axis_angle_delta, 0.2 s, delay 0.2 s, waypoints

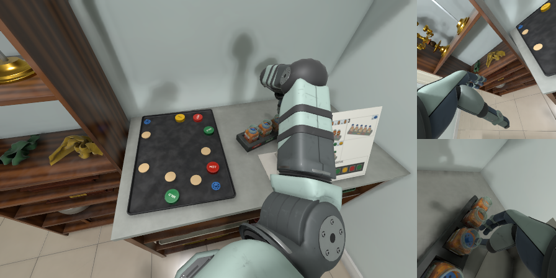R 369 -714 145, 0 0 -100, -34 -94 0, 16, tips 13 24 105, 20 53 106, 6 53 105, -8 34 51. L 380 228 321, 0 0 -100, -100 0 0, 81, tips 13 10 103, 18 -89 104, 3 -89 105, -11 -90 102. Base. Head -39 49. Camera 114 -50 639, 51 -41 -75, -63 -78 0

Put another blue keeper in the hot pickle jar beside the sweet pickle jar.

right position: 0.0 0.0 1.4; rotation: 0.36 0.91 0.18 0.4; gripper: 1.6; thumb: 0.0 0.1 0.0; index: 0.0 -0.1 0.0; middle: 0.0 0.0 0.0; ring: 0.0 0.0 0.3
left position: 0.0 0.1 0.0; rotation: -0.74 -0.67 -0.03 0.1
base: 0.0 0.0 0.0
head: 0.1 0.0
